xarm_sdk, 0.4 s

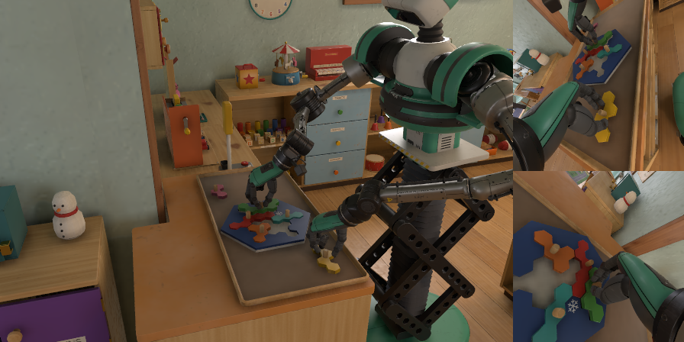R 496 -49 832, 0 -15 -99, 99 -13 2, 7, tips 15 35 124, 23 54 125, 6 58 126, -10 41 63, -21 39 57. L 397 207 820, 0 -2 -100, -59 80 -1, 27, tips 15 -26 125, 24 -68 126, 6 -68 126, -10 -41 65, -22 -39 59. Base. Camera 819 1051 1485, -24 -87 -43, -96 28 -2
right.set_servo_cartesian([495.7, -48.8, 831.8, 178.6, 8.4, 82.4])
right.set_gripper_position(59)
right.move_thumb(14.9, 34.7, 124.2)
right.move_index(23.1, 54.4, 124.9)
right.move_middle(6.4, 58.3, 126.0)
right.move_ring(-9.6, 40.7, 63.2)
right.move_little(-20.9, 39.3, 57.0)
left.set_servo_cartesian([397.5, 206.9, 819.8, -179.2, -0.7, -143.5])
left.set_gripper_position(239)
left.move_thumb(14.9, -26.0, 124.7)
left.move_index(23.8, -67.5, 125.7)
left.move_middle(5.8, -68.4, 126.0)
left.move_ring(-10.0, -40.5, 65.5)
left.move_little(-21.7, -39.4, 59.1)
base.move(0.0, 0.0, 0.0)

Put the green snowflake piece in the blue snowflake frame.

right.set_servo_cartesian([495.3, -47.9, 827.8, 178.6, 8.5, 82.4])
right.set_gripper_position(24)
right.move_thumb(14.5, 37.4, 123.6)
right.move_index(23.0, 53.7, 124.8)
right.move_middle(6.2, 55.7, 124.9)
right.move_ring(-9.7, 40.8, 63.2)
right.move_little(-21.0, 39.7, 56.7)
left.set_servo_cartesian([397.9, 207.1, 816.2, -179.2, -0.5, -143.5])
left.set_gripper_position(243)
left.move_thumb(15.0, -26.2, 124.7)
left.move_index(23.7, -67.6, 125.7)
left.move_middle(5.8, -68.5, 126.0)
left.move_ring(-10.1, -40.6, 65.1)
left.move_little(-21.4, -39.5, 58.7)
base.move(0.0, -0.1, 0.0)
